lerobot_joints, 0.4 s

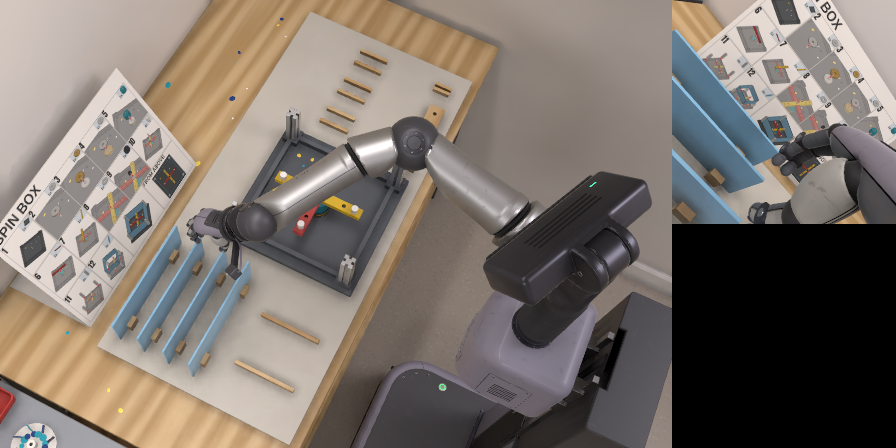R joints 105 16 60 77 -108 -53 74, 626 5 167, 2 -1 -100, 100 -1 2, 37, tips 13 14 105, 20 64 106, 6 64 106, -9 34 55. Torso joints 802. Base. Camera 228 489 1608, 13 -40 -91, -90 -43 6
{"j1.pos": 105.4, "j2.pos": 16.0, "j3.pos": 60.2, "j4.pos": 77.5, "j5.pos": -108.1, "j6.pos": -52.7, "j7.pos": 74.0, "grip.pos": 46, "thumb_x.pos": 12.6, "thumb_y.pos": 14.4, "thumb_z.pos": 104.9, "index_x.pos": 19.8, "index_y.pos": 63.7, "index_z.pos": 105.7, "middle_x.pos": 5.7, "middle_y.pos": 64.1, "middle_z.pos": 105.6, "ring_x.pos": -8.5, "ring_y.pos": 33.6, "ring_z.pos": 55.1, "t1.pos": 801.8, "forward.pos": 0.0, "left.pos": 0.0, "turn_left.pos": 0.0}

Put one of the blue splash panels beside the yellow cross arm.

{"j1.pos": 105.4, "j2.pos": 16.5, "j3.pos": 60.2, "j4.pos": 77.7, "j5.pos": -108.1, "j6.pos": -52.4, "j7.pos": 73.9, "grip.pos": 46, "thumb_x.pos": 12.7, "thumb_y.pos": 13.8, "thumb_z.pos": 105.0, "index_x.pos": 19.9, "index_y.pos": 63.8, "index_z.pos": 105.7, "middle_x.pos": 5.7, "middle_y.pos": 64.2, "middle_z.pos": 105.6, "ring_x.pos": -8.6, "ring_y.pos": 33.7, "ring_z.pos": 54.6, "t1.pos": 801.8, "forward.pos": -0.9, "left.pos": 102.4, "turn_left.pos": 0.0}
